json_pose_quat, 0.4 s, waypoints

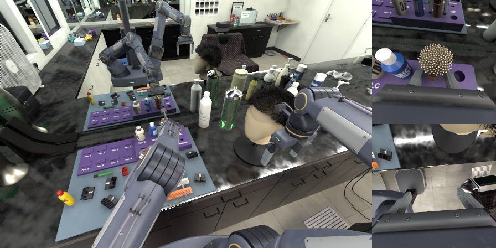R 261 -420 243, 0 0 -100, 0 -100 0, 110. L 684 -103 68, 72 0 -70, 0 -100 0, 45. Base. Camera 52 -27 682, 71 -21 -67, -29 -96 0
{"right": {"position": [0.261, -0.420, 0.243], "rotation": [0.000, -1.000, 0.000, 0.001], "gripper": 0.110}, "left": {"position": [0.684, -0.103, 0.068], "rotation": [0.000, -0.921, -0.002, -0.389], "gripper": 0.045}, "base": [0.000, 0.000, 0.000]}

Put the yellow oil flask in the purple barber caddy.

{"left": {"position": [0.645, -0.093, 0.102], "rotation": [-0.001, -0.923, 0.006, -0.385]}}
